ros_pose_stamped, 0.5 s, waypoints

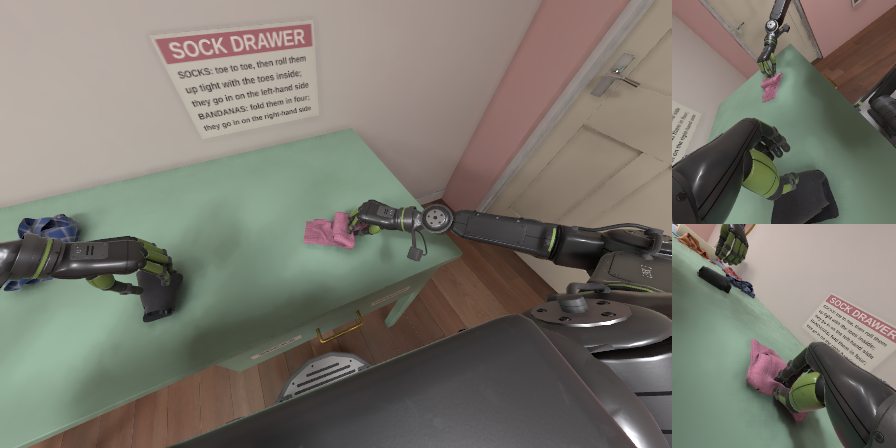R 436 -189 206, 32 39 -87, 56 66 50, 0, tips 16 38 125, 22 54 127, 4 53 126, -12 48 122, -28 49 110. L 377 274 297, 1 0 -100, -19 98 -1, 31, tips 15 -24 124, 21 -70 125, 4 -70 125, -12 -70 122, -28 -73 109. Base. Head -18 52. Camera 92 -23 722, 58 -19 -79, -31 -95 0
right_pose: {position: {x: 0.4361, y: -0.1895, z: 0.2064}, orientation: {x: 0.332, y: 0.907, z: 0.245, w: 0.087}}
right_gripper: {position: 0.0003}
right_thumb: {thumb_x: 0.0164, thumb_y: 0.0380, thumb_z: 0.1246}
right_index: {index_x: 0.0217, index_y: 0.0539, index_z: 0.1267}
right_middle: {middle_x: 0.0043, middle_y: 0.0528, middle_z: 0.1255}
right_ring: {ring_x: -0.0124, ring_y: 0.0485, ring_z: 0.1220}
right_little: {little_x: -0.0276, little_y: 0.0491, little_z: 0.1096}
left_pose: {position: {x: 0.3769, y: 0.2736, z: 0.2967}, orientation: {x: -0.098, y: 0.995, z: -0.002, w: 0.005}}
left_gripper: {position: 0.0314}
left_thumb: {thumb_x: 0.0150, thumb_y: -0.0235, thumb_z: 0.1243}
left_index: {index_x: 0.0212, index_y: -0.0702, index_z: 0.1255}
left_middle: {middle_x: 0.0041, middle_y: -0.0696, middle_z: 0.1253}
left_ring: {ring_x: -0.0124, ring_y: -0.0702, ring_z: 0.1217}
left_little: {little_x: -0.0278, little_y: -0.0725, little_z: 0.1094}
base: {forward: 0.0000, left: 0.0000, turn_left: 0.000}
head: {pan: -0.313, tilt: 0.909}

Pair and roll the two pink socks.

right_pose: {position: {x: 0.4371, y: -0.1897, z: 0.2084}, orientation: {x: 0.332, y: 0.907, z: 0.245, w: 0.086}}
right_gripper: {position: 0.0000}
right_thumb: {thumb_x: 0.0193, thumb_y: 0.0723, thumb_z: 0.1072}
right_index: {index_x: 0.0189, index_y: 0.0305, index_z: 0.1163}
right_middle: {middle_x: 0.0046, middle_y: 0.0433, middle_z: 0.1208}
right_ring: {ring_x: -0.0121, ring_y: 0.0473, ring_z: 0.1214}
right_little: {little_x: -0.0278, little_y: 0.0493, little_z: 0.1096}
left_pose: {position: {x: 0.3771, y: 0.2737, z: 0.2966}, orientation: {x: -0.098, y: 0.995, z: -0.002, w: 0.005}}
left_gripper: {position: 0.0315}
left_thumb: {thumb_x: 0.0152, thumb_y: -0.0234, thumb_z: 0.1243}
left_index: {index_x: 0.0212, index_y: -0.0703, index_z: 0.1255}
left_middle: {middle_x: 0.0041, middle_y: -0.0696, middle_z: 0.1254}
left_little: {little_x: -0.0277, little_y: -0.0727, little_z: 0.1094}
base: {forward: 0.0000, left: 0.0002, turn_left: 0.000}
